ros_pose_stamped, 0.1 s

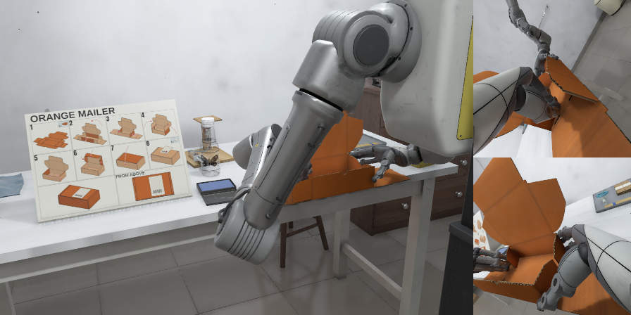R 478 -94 790, 0 90 -45, 100 2 3, 104, tips 8 -13 131, 27 132 124, 8 130 126, -13 119 128. L 487 109 777, 45 -38 -81, 18 93 -33, 0, tips 17 -42 135, 24 -52 135, 6 -53 135, -11 -54 131. Base. Camera -555 670 1263, 89 -31 -32, -34 -94 -3
right_pose: {position: {x: 0.4777, y: -0.0939, z: 0.7898}, orientation: {x: -0.590, y: -0.612, z: -0.379, w: 0.366}}
right_gripper: {position: 0.1037}
right_thumb: {thumb_x: 0.0084, thumb_y: -0.0133, thumb_z: 0.1307}
right_index: {index_x: 0.0266, index_y: 0.1318, index_z: 0.1236}
right_middle: {middle_x: 0.0077, middle_y: 0.1302, middle_z: 0.1264}
right_ring: {ring_x: -0.0132, ring_y: 0.1193, ring_z: 0.1283}
left_pose: {position: {x: 0.4867, y: 0.1091, z: 0.7772}, orientation: {x: 0.045, y: 0.951, z: -0.186, w: 0.243}}
left_gripper: {position: 0.0000}
left_thumb: {thumb_x: 0.0170, thumb_y: -0.0415, thumb_z: 0.1351}
left_index: {index_x: 0.0240, index_y: -0.0519, index_z: 0.1349}
left_middle: {middle_x: 0.0063, middle_y: -0.0533, middle_z: 0.1345}
left_ring: {ring_x: -0.0110, ring_y: -0.0535, ring_z: 0.1306}
base: {forward: 0.0000, left: 0.0000, turn_left: 0.000}

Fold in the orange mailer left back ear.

right_pose: {position: {x: 0.4764, y: -0.0934, z: 0.7858}, orientation: {x: -0.594, y: -0.607, z: -0.377, w: 0.371}}
right_thumb: {thumb_x: 0.0135, thumb_y: 0.0258, thumb_z: 0.1327}
right_index: {index_x: 0.0229, index_y: 0.1096, index_z: 0.1326}
right_middle: {middle_x: 0.0032, middle_y: 0.1063, middle_z: 0.1313}
right_ring: {ring_x: -0.0111, ring_y: 0.1133, ring_z: 0.1302}
left_pose: {position: {x: 0.4983, y: 0.0837, z: 0.7760}, orientation: {x: 0.031, y: 0.960, z: -0.122, w: 0.250}}
left_thumb: {thumb_x: 0.0180, thumb_y: -0.0483, thumb_z: 0.1328}
left_index: {index_x: 0.0241, index_y: -0.0529, index_z: 0.1348}
left_middle: {middle_x: 0.0064, middle_y: -0.0539, middle_z: 0.1348}
left_ring: {ring_x: -0.0110, ring_y: -0.0559, ring_z: 0.1313}
